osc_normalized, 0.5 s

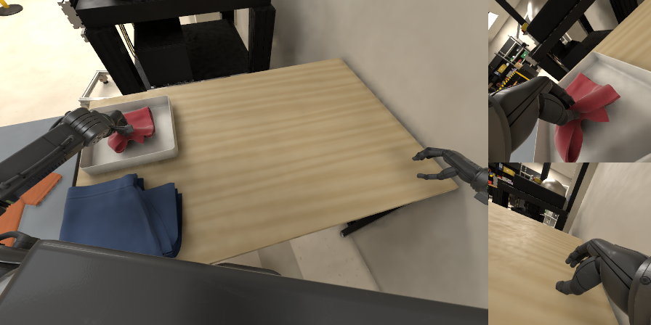R 485 -446 102, 26 44 -86, 91 20 37, 37, tips 13 15 105, 17 64 106, 4 64 106, -11 64 102, -23 66 92. L 503 455 89, 15 7 -99, -90 -39 -17, 6, tips 13 -30 105, 17 -48 106, 3 -49 106, -11 -41 102, -23 -41 92. Base. Head 8 58. Camera 121 10 603, 52 7 -85, 14 -99 0

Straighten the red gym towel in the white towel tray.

[0.000, 0.000, 0.000, 0.000, 0.000, 0.000, 0.08, 0.000, 0.000, 0.000, 0.000, 0.000, 0.000, 0.000, 0.000, 0.000, 0.000, 0.000, 0.000, 0.000, 0.000, 0.000, -0.092, -0.039, -0.116, -0.013, 0.011, 0.001, 0.99, 0.000, 0.000, 0.000, 0.000, 0.000, 0.000, 0.000, 0.000, 0.000, 0.000, 0.000, 0.000, 0.000, 0.000, 0.000, 0.000, 0.000, 0.000, 0.000, 0.000]
